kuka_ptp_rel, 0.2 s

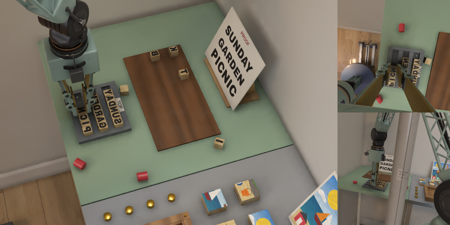R joints -43 30 122 1 28 -46, 485 426 50, 0 0 -100, 100 -2 0, 23. Torso joints 16. Camera 397 -495 1274, 20 55 -81, 94 -33 1

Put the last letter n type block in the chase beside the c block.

PTP_REL {A1 -0.03, A2 0.17, A3 0.57, A4 -0.31, A5 -1.09, A6 0.31}
GRIP(32.9)
